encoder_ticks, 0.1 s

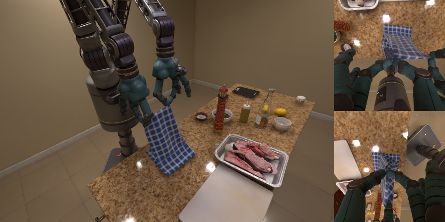R joints 76 -4 28 135 -10 33 -173, 310 -514 1230, 7 6 -100, -67 74 -1, 0, tips 0 -27 231, 37 136 228, 0 2 233, -37 124 233. L joints -61 53 -8 88 -6 55 105, 444 -394 1266, 1 -1 -100, -70 -72 0, 0, tips 0 25 230, 37 -124 232, 0 -3 232, -37 -124 232. Torso joints 324. Camera 466 -1155 1679, -4 84 -53, 100 1 -6
2915,1997,2362,3588,1929,2426,76,0,0,-27,231,37,136,228,0,2,233,-37,124,233,1354,2652,1960,3044,1975,2677,3247,0,0,25,230,37,-124,232,0,-3,232,-37,-124,232,324

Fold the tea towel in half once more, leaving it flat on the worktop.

2791,1983,2245,3587,1923,2444,84,0,0,-11,225,37,142,224,0,-20,221,-37,124,233,1352,2646,1960,3038,1975,2690,3248,0,0,13,226,37,-124,232,0,17,222,-37,-124,232,325
